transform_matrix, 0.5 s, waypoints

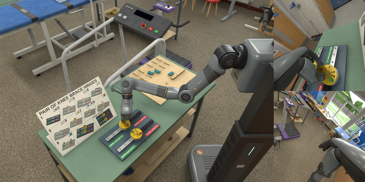R 472 -154 476, 0 -1 -100, 94 -34 0, 96, tips 17 -13 122, 29 106 123, 6 107 125, -18 107 121. L 0 743 107, 0 1 -100, 100 1 0, 13, tips 17 -24 124, 25 -62 125, 6 -45 63, -14 -43 56. Base. Camera -823 680 1142, 72 -1 -70, -1 -100 0
right matrix: 0.344 0.939 -0.004 0.472 0.939 -0.344 -0.008 -0.154 -0.009 -0.001 -1.000 0.476; gripper: 0.096; thumb: 0.017 -0.013 0.122; index: 0.029 0.106 0.123; middle: 0.006 0.107 0.125; ring: -0.018 0.107 0.121
left matrix: -0.010 1.000 -0.004 0.000 1.000 0.010 0.013 0.743 0.013 -0.003 -1.000 0.107; gripper: 0.013; thumb: 0.017 -0.024 0.124; index: 0.025 -0.062 0.125; middle: 0.006 -0.045 0.063; ring: -0.014 -0.043 0.056
base: 0.000 0.000 0.000

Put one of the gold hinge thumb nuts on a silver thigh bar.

right matrix: 0.344 0.939 -0.004 0.472 0.939 -0.344 -0.008 -0.154 -0.009 -0.001 -1.000 0.475
left matrix: -0.010 1.000 -0.004 0.000 1.000 0.010 0.013 0.741 0.013 -0.004 -1.000 0.095; gripper: 0.000; thumb: 0.021 -0.043 0.119; index: 0.023 -0.044 0.118; ring: -0.013 -0.043 0.056
